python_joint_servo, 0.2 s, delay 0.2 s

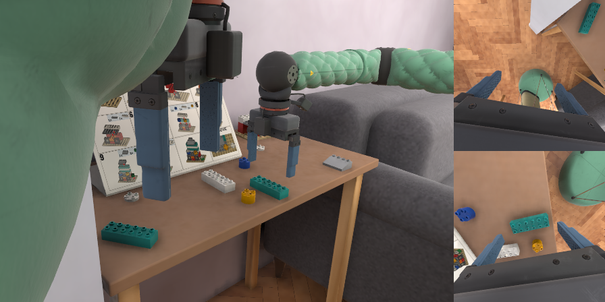R joints 87 33 -88 121 -92 92 6, 604 -6 811, 0 -1 -100, -99 13 0, 110. L joints 81 92 -53 141 112 -107 76, 407 434 995, 0 0 -100, 41 -91 0, 110. Torso joints 478. Base. Camera 177 645 1113, 62 -71 -34, -75 -66 3
right.servo_j([1.524, 0.575, -1.529, 2.113, -1.601, 1.608, 0.101])
right.gripper.move(0.110)
left.servo_j([1.417, 1.612, -0.929, 2.460, 1.963, -1.861, 1.328])
left.gripper.move(0.110)
torso.move(0.478)
base.move(0.000, 0.000, 0.000)

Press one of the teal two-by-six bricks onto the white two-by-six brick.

right.servo_j([1.519, 0.573, -1.532, 2.114, -1.607, 1.604, 0.100])
left.servo_j([1.417, 1.613, -0.930, 2.461, 1.963, -1.860, 1.327])
